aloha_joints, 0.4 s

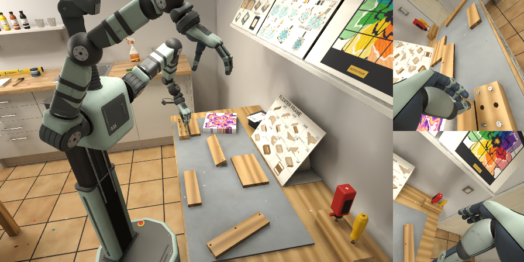R joints 157 -11 23 46 43 -69 -20, 554 -67 607, 0 0 -100, 100 0 0, 81, tips 13 -10 103, 18 89 104, 3 90 105, -11 90 102. L joints 139 50 -72 120 -62 -13 -103, 217 448 102, -1 0 -100, -85 53 0, 1, tips 13 -33 104, 20 -48 105, 5 -46 105, -8 -34 51. Torso joints 833. Base. Camera 751 -696 816, -32 79 -53, 94 34 -7
[2.420, 0.879, -1.258, 2.097, -1.090, -0.218, -1.805, 0.02, 0.013, -0.033, 0.104, 0.020, -0.048, 0.105, 0.005, -0.046, 0.105, -0.008, -0.034, 0.051, 2.743, -0.193, 0.400, 0.808, 0.758, -1.202, -0.356, 1.00, 0.013, -0.010, 0.103, 0.018, 0.089, 0.104, 0.003, 0.090, 0.105, -0.011, 0.090, 0.102, 0.833, 0.000, 0.000, 0.000]

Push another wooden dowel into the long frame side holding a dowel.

[2.401, 0.830, -1.171, 2.141, -1.043, -0.186, -1.807, 0.00, 0.014, -0.036, 0.104, 0.020, -0.046, 0.105, 0.005, -0.045, 0.105, -0.008, -0.035, 0.052, 2.743, -0.194, 0.400, 0.808, 0.758, -1.202, -0.355, 1.00, 0.013, -0.010, 0.103, 0.018, 0.089, 0.104, 0.003, 0.090, 0.105, -0.011, 0.090, 0.102, 0.833, 0.000, 0.009, 0.036]
